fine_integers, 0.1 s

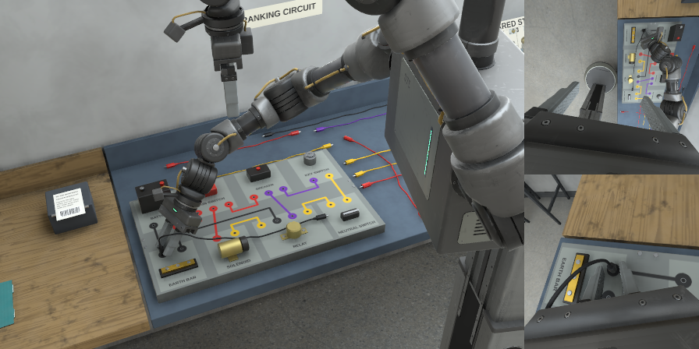R 657 -247 53, 53 37 -76, 57 -82 -1, 28. L 449 -80 590, 0 0 -100, 0 -100 0, 110. Base. Camera 454 837 1135, -4 -78 -63, -99 10 -5
65714,-24657,5341,-26408,-8271,-9637,2763,44941,-8001,59042,-31409,-2,4,11000,0,0,0

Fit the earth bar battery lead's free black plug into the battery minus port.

64853,-25315,6590,-26398,-8283,-9607,2763,44971,-8061,59005,-31407,-3,13,11000,-12,0,-4
